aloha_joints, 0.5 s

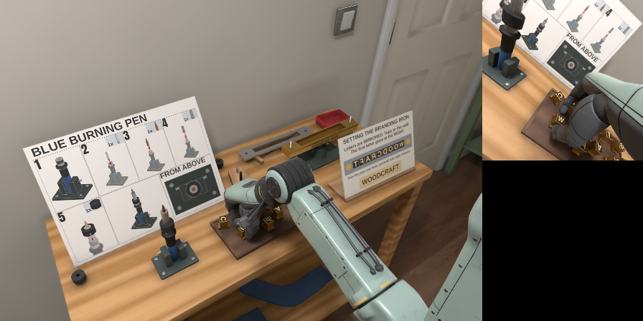R joints -17 -9 116 3 -71 -4, 488 153 861, 0 0 -100, 93 36 0, 15, tips 20 33 148, 21 80 150, 7 53 89, -14 48 80. Torso joints 716. Base. Camera -63 294 1532, 75 -19 -63, -26 -96 -2
[-0.294, -0.150, 2.030, 0.045, -1.233, -0.075, 0.13, 0.020, 0.033, 0.148, 0.021, 0.080, 0.150, 0.007, 0.053, 0.089, -0.014, 0.048, 0.080, 0.716, 0.000, 0.000, 0.000]

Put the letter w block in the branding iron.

[-0.295, -0.155, 2.023, 0.044, -1.220, -0.074, 0.04, 0.020, 0.039, 0.148, 0.022, 0.072, 0.150, 0.007, 0.053, 0.089, -0.013, 0.048, 0.080, 0.716, 0.000, 0.000, 0.000]
